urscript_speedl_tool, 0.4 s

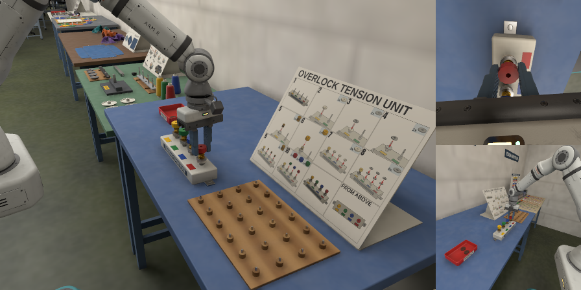R -48 415 823, 0 100 1, -82 0 -57, 28. Camera 497, 0 44 90, 100 1 0

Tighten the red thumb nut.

speedl(in_tool([0.000, 0.000, 0.000, -0.02, 0.00, 2.07]), a=5)
rq_move(219)
